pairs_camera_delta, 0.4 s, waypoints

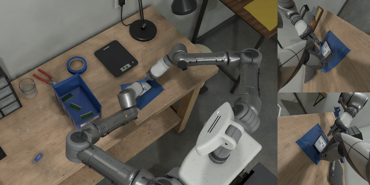R 64 -83 1855, -39 22 89, -67 59 -44, 0, tips 17 40 136, 18 55 136, 7 49 67, -11 46 60. L -38 8 1795, -33 16 93, -71 61 -36, 0, tips 17 -43 134, 18 -56 136, 7 -47 74, -11 -45 65. Base. Camera 1586, 5 -51 -86

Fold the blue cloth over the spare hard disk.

R: position x=-1 y=-2 z=+0 rotation rx=-0.6 ry=+0.4 rz=-0.3 grip=+1 thumb thumb_x=+3 thumb_y=+25 thumb_z=-9 index index_x=+3 index_y=-21 index_z=-9 middle middle_x=+0 middle_y=+0 middle_z=+0 ring ring_x=+0 ring_y=+0 ring_z=+0 | L: position x=-4 y=-1 z=-2 rotation rx=-0.4 ry=+0.4 rz=-0.3 thumb thumb_x=+1 thumb_y=-1 thumb_z=-1 index index_x=+1 index_y=+0 index_z=+0 middle middle_x=+0 middle_y=+0 middle_z=+0 ring ring_x=+0 ring_y=+0 ring_z=+0 | base forward=+0 left=+0 turn_left=+0.0
